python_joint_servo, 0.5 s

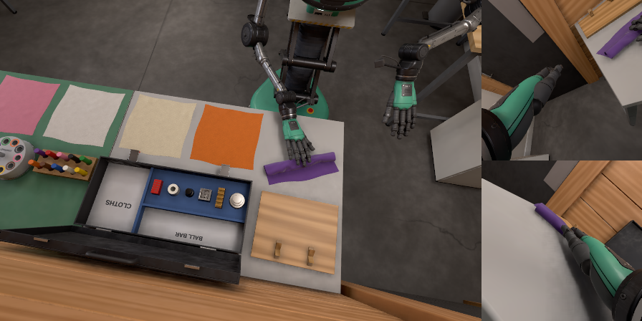R joints 26 13 -35 85 -2 -28 21, 620 -28 759, 49 14 -86, 78 36 51, 30, tips 56 104 74, 27 145 95, 5 153 102, -18 145 97, -40 123 85. L joints 73 76 -76 130 38 -70 73, 482 262 901, 10 2 -99, -98 -19 -10, 30, tips 56 -104 75, 27 -143 97, 4 -153 102, -18 -145 97, -40 -123 85. Torso joints 234. Base. Camera 1038 -200 1687, -35 -4 -94, -16 99 1
right.servo_j([0.461, 0.234, -0.606, 1.478, -0.031, -0.481, 0.366])
right.gripper.move(0.030)
right.move_thumb(0.056, 0.104, 0.074)
right.move_index(0.027, 0.145, 0.095)
right.move_middle(0.005, 0.153, 0.102)
right.move_ring(-0.018, 0.145, 0.097)
right.move_little(-0.040, 0.123, 0.085)
left.servo_j([1.271, 1.328, -1.331, 2.267, 0.661, -1.218, 1.280])
left.gripper.move(0.030)
left.move_thumb(0.056, -0.104, 0.075)
left.move_index(0.027, -0.143, 0.097)
left.move_middle(0.004, -0.153, 0.102)
left.move_ring(-0.018, -0.145, 0.097)
left.move_little(-0.040, -0.123, 0.085)
torso.move(0.234)
base.move(0.000, 0.000, 0.000)

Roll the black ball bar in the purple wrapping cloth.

right.servo_j([0.482, 0.224, -0.612, 1.448, -0.025, -0.480, 0.362])
right.gripper.move(0.028)
right.move_thumb(0.055, 0.104, 0.074)
right.move_index(0.027, 0.140, 0.100)
right.move_ring(-0.017, 0.144, 0.098)
left.servo_j([1.271, 1.328, -1.331, 2.266, 0.662, -1.217, 1.280])
left.move_thumb(0.056, -0.103, 0.075)
left.move_index(0.026, -0.143, 0.097)
left.move_ring(-0.018, -0.144, 0.098)
